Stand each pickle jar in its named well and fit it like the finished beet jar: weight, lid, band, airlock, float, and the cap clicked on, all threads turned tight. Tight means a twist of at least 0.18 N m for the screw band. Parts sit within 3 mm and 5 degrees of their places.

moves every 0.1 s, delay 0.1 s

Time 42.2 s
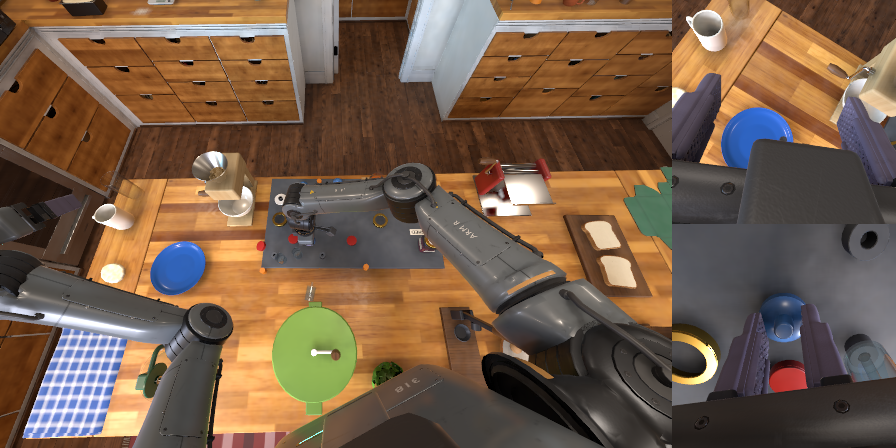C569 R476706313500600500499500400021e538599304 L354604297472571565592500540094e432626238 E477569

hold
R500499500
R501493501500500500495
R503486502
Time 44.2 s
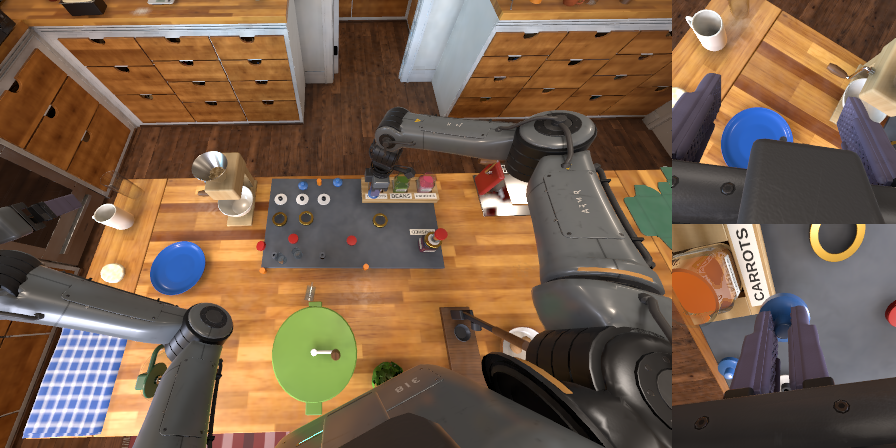C569 R538679351500600500500500400013e590577313 L354604297472571565592500540094e431626238 E477569

R541491526
R541492525
R540493525
R536495523
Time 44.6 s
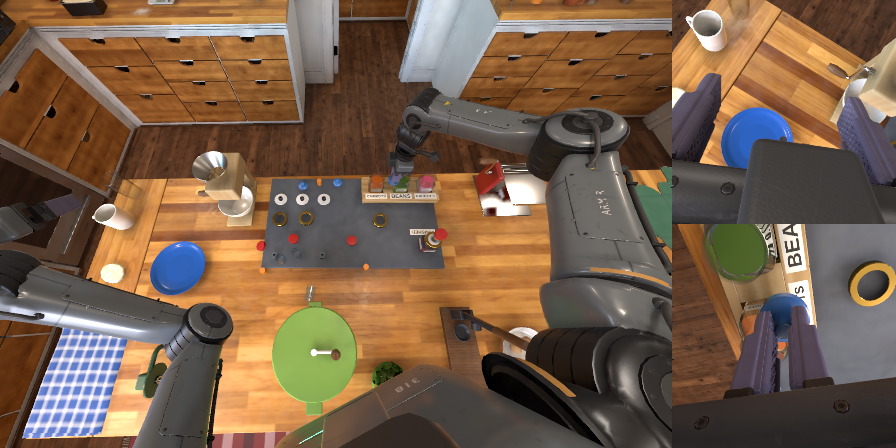C569 R556675363500600500500500400013e597574311 L354604297472571565592500540094e432626238 E477569

R526499516
R515502510
R506502504
hold
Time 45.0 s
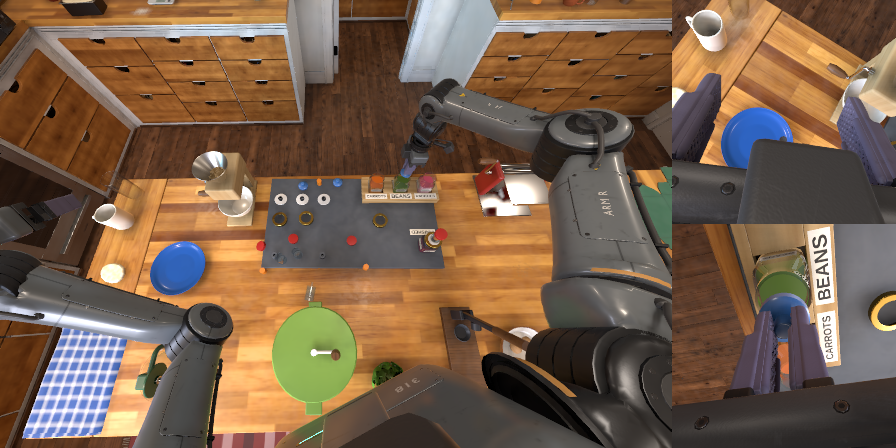C569 R566675369500600500499500400013e598574311 L354604297472570565592500540094e431626238 E477569

R500500500
hold
R500501500
R500506500
R500512500
R499517499
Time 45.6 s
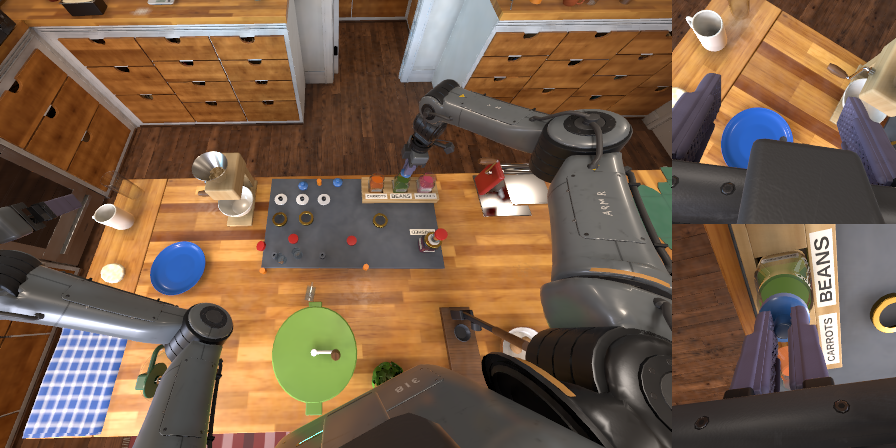C569 R567676369500600500499500400013e598575311 L354604297472571565592500540094e431626238 E477569

R500520500
R500521500
R500520500
R500517500e493506501
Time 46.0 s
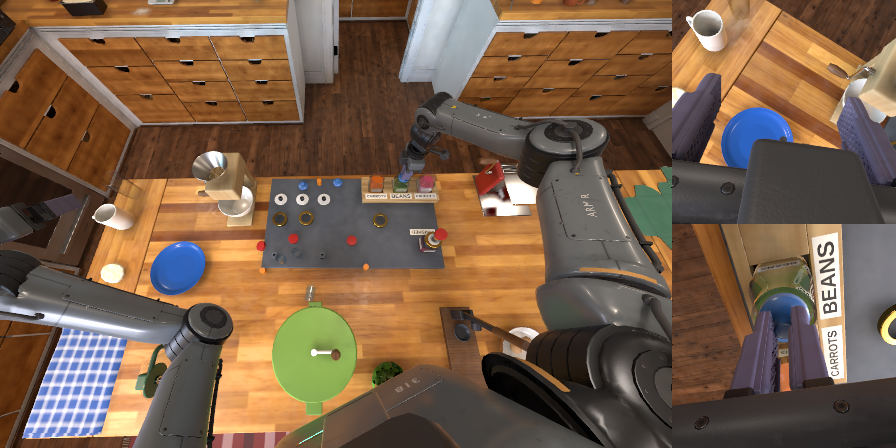C569 R566684369500600500500500400013e595580311 L354604297472571565592500540094e431626238 E477569

R500513500500500500510
R500506501500500500504
hold
hold
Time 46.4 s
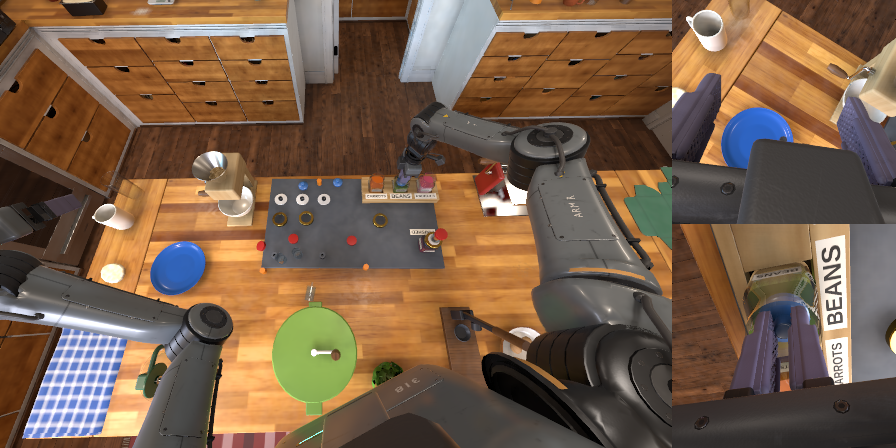C569 R566690369500600500499500400013e592582311 L354604297472571565592500540094e431626238 E477569

hold
hold
hold
hold
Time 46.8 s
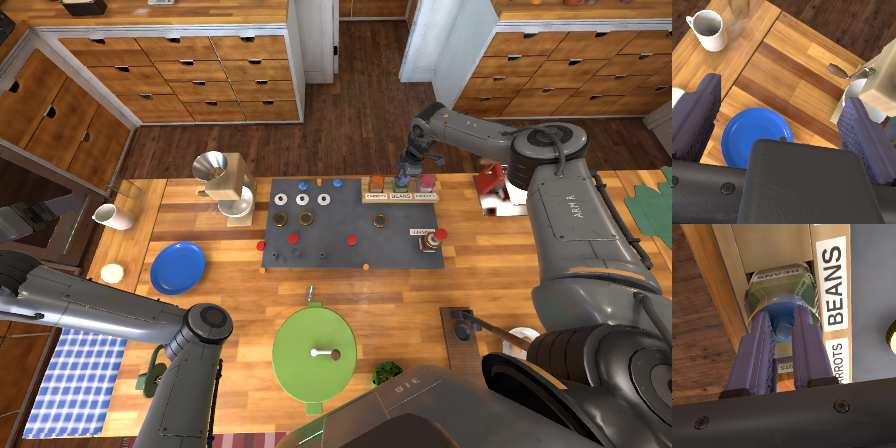C569 R567690369500600500499500400017e592582311 L354604297472571565592500540094e431626238 E477569

R500499500
R500494500
R500485500
R500472500
R500462500
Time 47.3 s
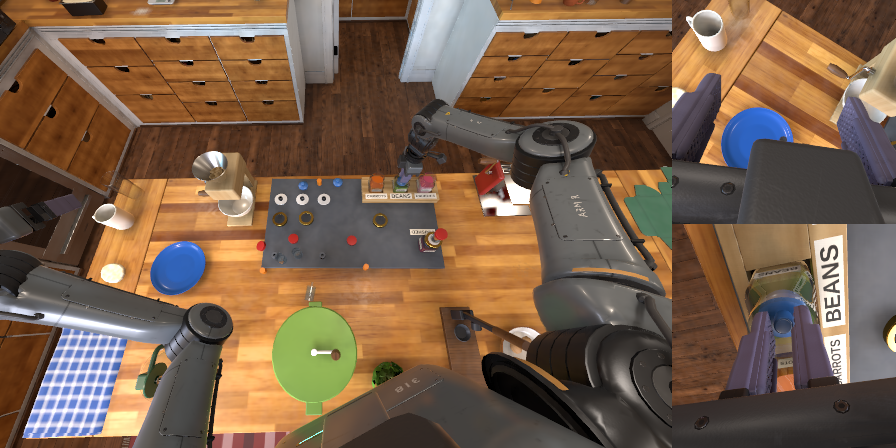C569 R567687369500600500499500400017e594580311 L354604297472571565592500540094e431626238 E477569

R500458501
R499459500
R500469499500500500500
R500481500
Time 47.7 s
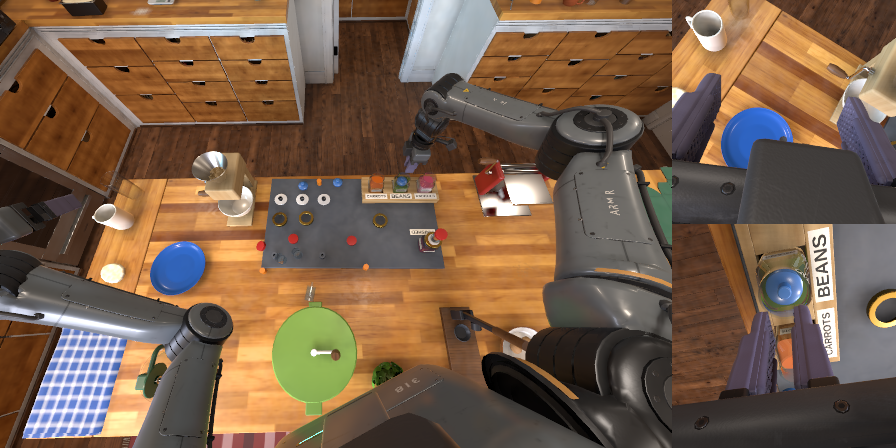C569 R566669369500600500500500400017e600571310 L354604297472570565592500540094e431626238 E477569

R500492500
hold
hold
B500501500
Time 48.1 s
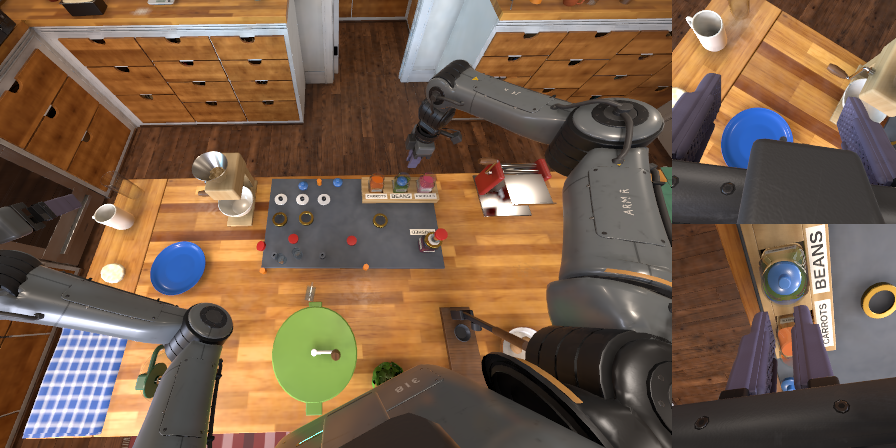C569 R567664369500600500499500400017e601569310 L354604297472570565592500540094e431626238 E477569

B503506503
B509517509
R497500500 B516530515
B521541520
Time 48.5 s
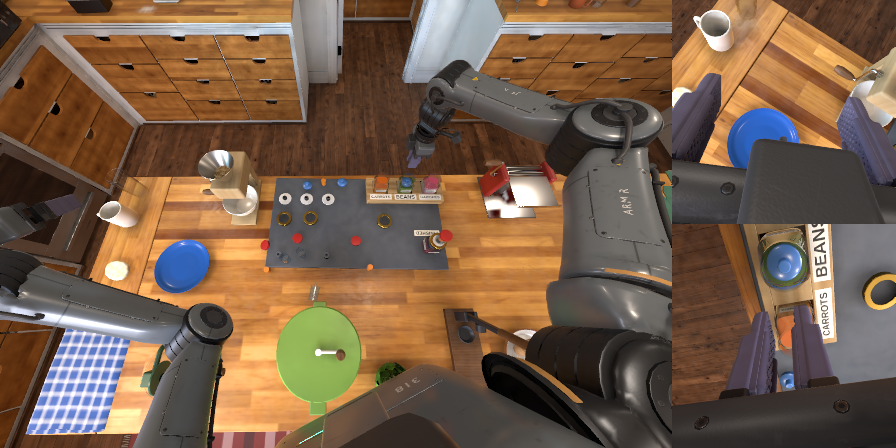C569 R563664372500600500500500400017e600570312 L350605298471571565591500541094e431627240 E477569

B524548524
B525552527
B526553527
B525551526
